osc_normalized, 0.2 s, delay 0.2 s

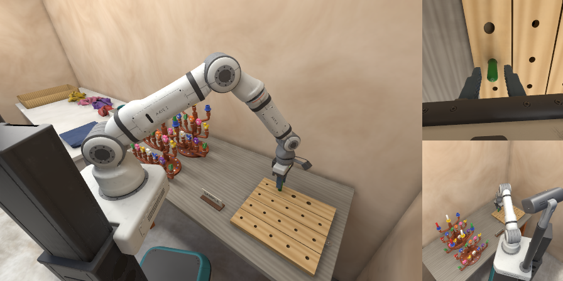R 296 -568 47, 0 -1 -100, -88 48 0, 36. Base. Camera -350 -426 667, 82 20 -53, 19 -98 -8

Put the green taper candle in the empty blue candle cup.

[0.002, -0.002, -0.010, 0.000, 0.000, 0.000, 0.34, 0.000, 0.000, 0.000]
